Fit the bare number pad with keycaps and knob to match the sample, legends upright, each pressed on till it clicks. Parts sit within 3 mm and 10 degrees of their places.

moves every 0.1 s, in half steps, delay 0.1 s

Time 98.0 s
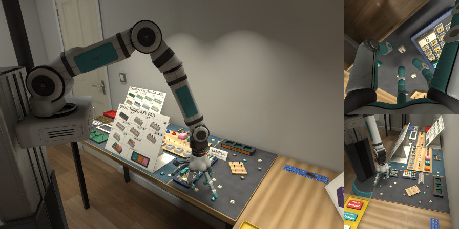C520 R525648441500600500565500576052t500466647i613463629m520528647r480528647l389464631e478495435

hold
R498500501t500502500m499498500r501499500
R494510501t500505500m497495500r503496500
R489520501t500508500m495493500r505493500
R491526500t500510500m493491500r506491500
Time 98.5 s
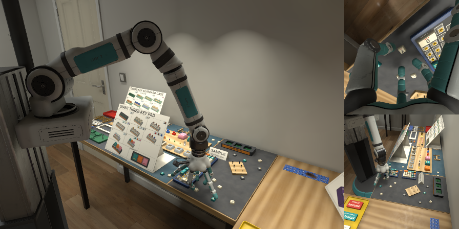C520 R524650442500600500565500576047t500469647i613463629m519525647r481526647l389464631e478497435

R496524500t500511500m493490500r507490500
R497516499t500512500m493490500r507490500
R497508499t500508500m496495500r504494500
R499502498t500502499i499500501m498498499r501498499l499500499
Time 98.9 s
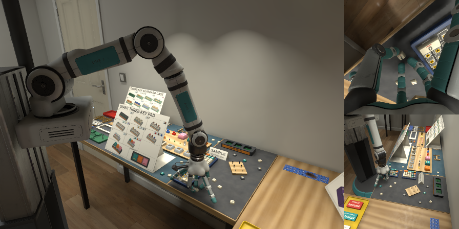C520 R524655442500600500565500576021t500482647i613463629m511515647r489515647l389464631e479500436

R499500498t500501499i498501502m498498499r501498499l500500499
Rt500501499i497501503m498498499r501499499
Rt500502500l499500499
hold
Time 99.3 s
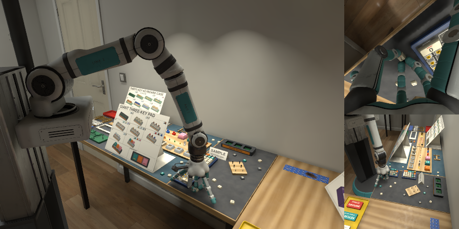C520 R524655442500600500565500576016t500484646i611464631m509512646r490513646l392465633e479501436

hold
hold
R499496498
R499494498l498499498
R499492498
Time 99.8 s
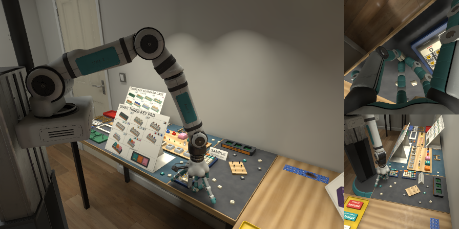C520 R524655442500600500565500576015t500485646i610464632m509512646r490513646l392465633e479500436

R497486499
R497478499
R497466499
R499460498
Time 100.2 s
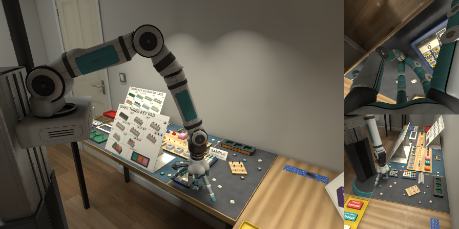C520 R524651442500600500565500576015t500485646i610464632m509512646r490513646l392465633e478496435

R499472498m500499500
hold
hold
hold
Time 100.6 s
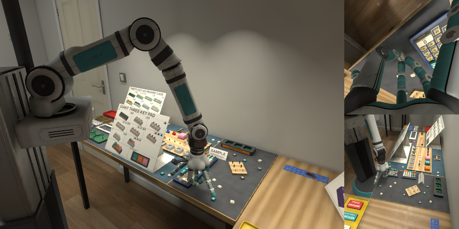C520 R524647442500600500565500576015t500485646i610464632m509512647r490513646l392465633e477494435

R497490504
R495482512
R490480528
R484484547
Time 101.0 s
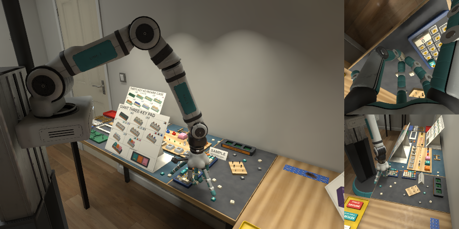C520 R523644444500600500565500576015t500485646i610464632m509512647r490513646l392465633e475491437

R475492574500502500500
R471498592500504500500
R474504584
R480508560503502501500
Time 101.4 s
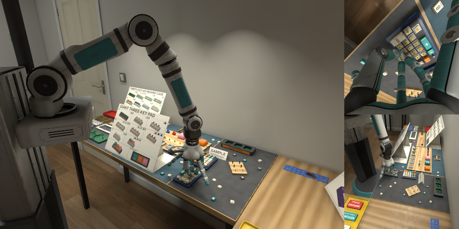C520 R518643461500600499567500575015t500485646i610464632m509512647r490513646l392465633e472490448

R488510533503502501500
R494512514
hold
hold
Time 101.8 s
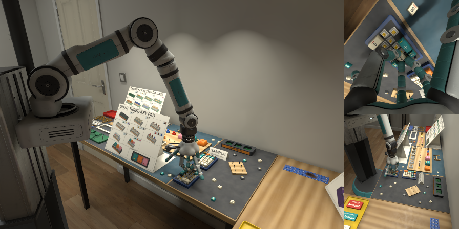C520 R516646468499600500568500574015t500485646i610464632m509512647r490513646l392465633e472493451

hold
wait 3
R498498496m499500500
hold
hold
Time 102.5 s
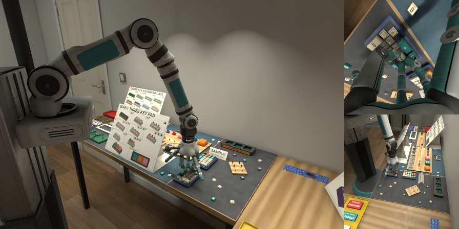C520 R516646467499600500567500574015t500485646i610464632m509512647r490513646l392465633e472492451

Rm500499499
hold
R499502498500498500500
R499506498
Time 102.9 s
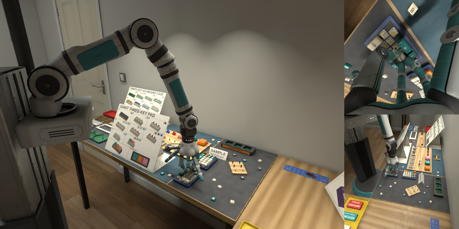C520 R516646467499600500567500574015t500485646i610464632m509512646r490513646l392465633e472493451

R499508498499498498500
R499508498
R498506496
hold
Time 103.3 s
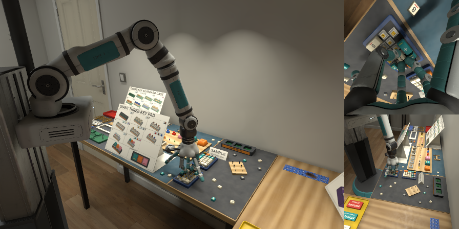C520 R516648467500600500566500575015t500485646i610464632m509512646r490513646l392465633e473494452

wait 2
Rl499500499
Rl499500500
Rt500499500m500501500r500501500
Rm501501500r499501500
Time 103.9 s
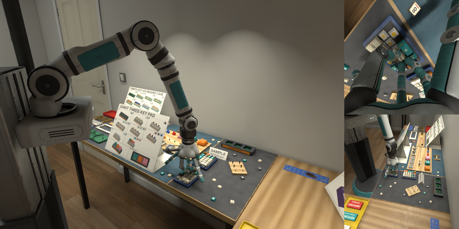C520 R516648467500600500566500575015t500484646i610464632m509512646r490513646l392465634e473494452

Rt500498500m501502500r499502500l500499500
Rt500498500m502502500r498502500l499500500
Rt500496500m504505500r497504500
Rt500496500m504505501r498502500
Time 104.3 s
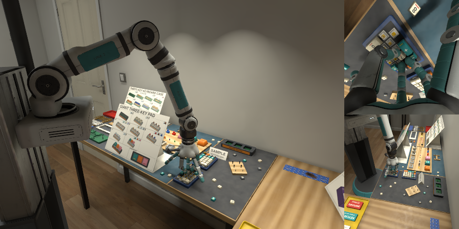C520 R516648467500600500566500575020t500482646i610464632m510514645r489515646l392465633e473494452

Rm504505501
Rm503504501
R499494498l499499499
R499484498
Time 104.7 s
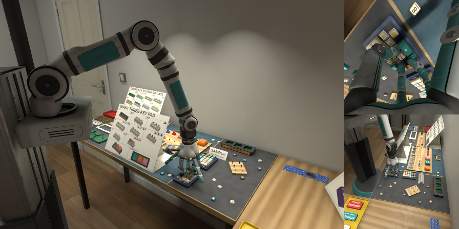C520 R516648467500600500566500575027t500479646i610464632m513518646r488517646l393465635e473494452

R499482498m500501500
Ri501500499m499499500l498499498
Ri502499498r500501500l496499497
Rt500499500l496499496
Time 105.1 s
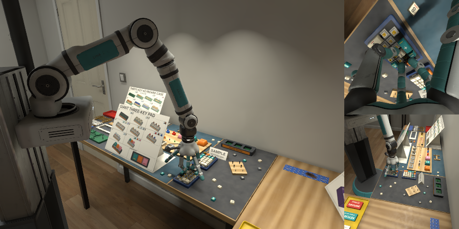C520 R516646467500600500566500575027t500479646i610464631m513518646r488517646l392465633e472492451

Ri502499498l496499496
R497494499501498502500t500496500m502503500r497504500
R498488501501496502500t500493500m504506500r495506500
R504486507504486498500t500490500i501500499m506508500r494509500l499500499
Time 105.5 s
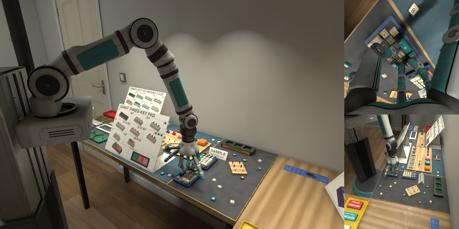C520 R516645468499600500565500576033t500475646i612464630m514520646r486520646l388464630e472492451

R507488517510472493500t500491500m506508500r494508500
R509492522515464490500t500494500r496505500
R510494524515462490500r498503500
R507498519516470492500r499501500
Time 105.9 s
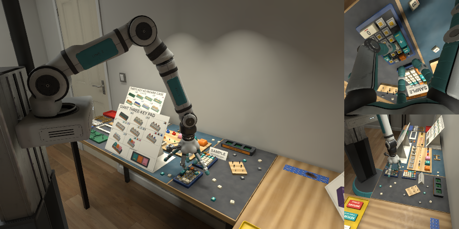C520 R518643473504599509545490589051t500466646i613464629m520527646r480527646l388464629e471490451

R504500512517482493500r500501500
R501504502513490495500
R501508497507496496500
R499512498
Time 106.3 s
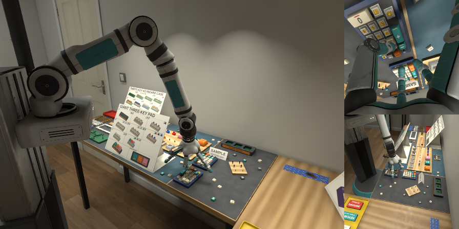C520 R519645475507598519536480591052t500466646i613464629m520528646r480528646l388464629e473491449

R497514499
R495514496
R493514490
R492516489t500498501r500500501
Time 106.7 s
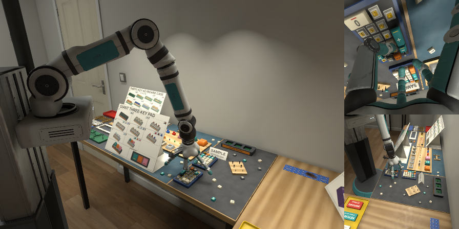C520 R519647474507598519536480591050t500470645i613464629m520528646r480528646l388464629e474493449

R492520489t500495502
R491522491t500492504
R492526493t500488505
R491530496t500484508
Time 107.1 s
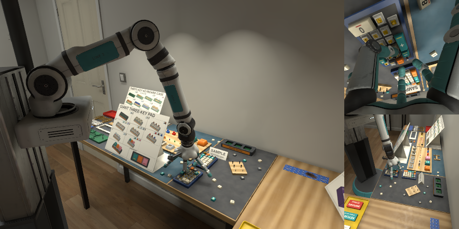C520 R518649472507598518536481591044t500478640i613464629m520528646r480528647l388464629e474494448

R491534496t500480509
R492534497t500475512
Rt500469513
R497522506t500465514
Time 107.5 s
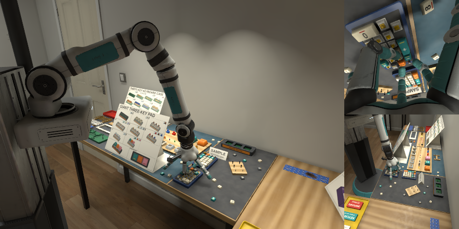C520 R517650471508598518536481591042t500483637i613464629m520528646r480529647l388464629e475495448

R498508510t500460514r500498499
R503496514t500458514
R506490515t500460511
R504482512t500464508
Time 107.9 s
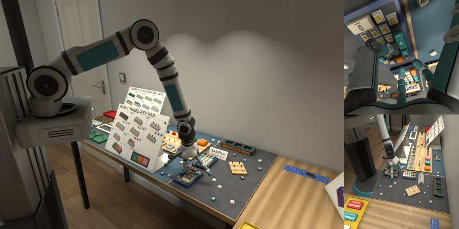C520 R519647474507598518536481591051t500467647i613464629m520528646r480527646l388464629e473493449

R501474502
R503468496t500486501
R512462496t500516497
R513470495t500525496
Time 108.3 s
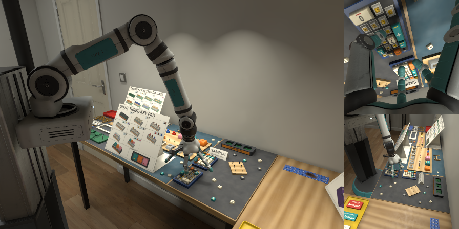C520 R520641474507598519536480591067t500443651i613464629m520528646r480527646l388464629e471488448

R507486496t500522496
Rt500512497
hold
hold
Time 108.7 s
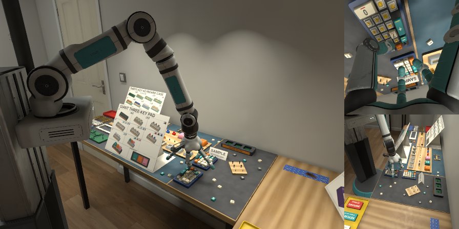C520 R521639474507598519536480591052t500465647i613464629m520528646r480527646l388464629e471488448

hold
R497502499
R493508499
R490514498
R490516498
